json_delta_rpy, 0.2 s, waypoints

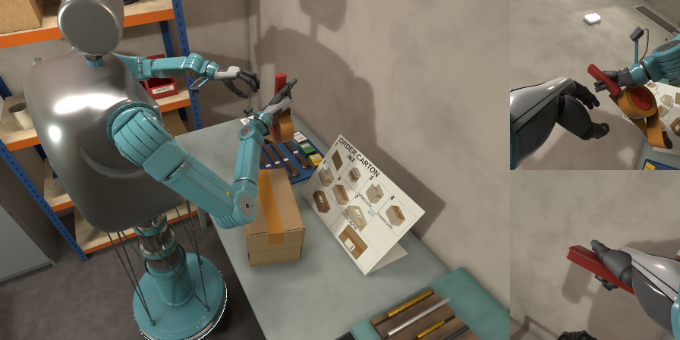R 547 -55 1263, 47 76 45, 84 -54 5, 0, tips 65 96 78, 22 41 76, 4 41 68. L 483 28 1203, 49 -50 -71, -38 61 -69, 42, tips 15 -21 124, 21 -75 125, 4 -81 125. Base. Camera -73 -821 1795, 40 60 -70, 82 -57 -2

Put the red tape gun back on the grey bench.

{"right": {"position": {"x": -0.8, "y": -0.2, "z": 0.6}, "rotation": {"roll": -0.7, "pitch": 0.1, "yaw": -0.1}, "thumb": {"thumb_x": -0.1, "thumb_y": -0.7, "thumb_z": 0.9}, "index": {"index_x": 0.9, "index_y": 0.6, "index_z": -6.4}, "middle": {"middle_x": 0.3, "middle_y": 2.0, "middle_z": -6.1}}, "left": {"position": {"x": 21.3, "y": -39.3, "z": 100.0}, "rotation": {"roll": 22.0, "pitch": -5.9, "yaw": -10.4}, "grip": 0.47, "thumb": {"thumb_x": -0.3, "thumb_y": 3.6, "thumb_z": 0.3}, "index": {"index_x": 0.0, "index_y": -1.3, "index_z": 0.0}, "middle": {"middle_x": 0.0, "middle_y": 3.9, "middle_z": 0.0}}, "base": {"forward": 0.0, "left": 0.1, "turn_left": 0.0}}
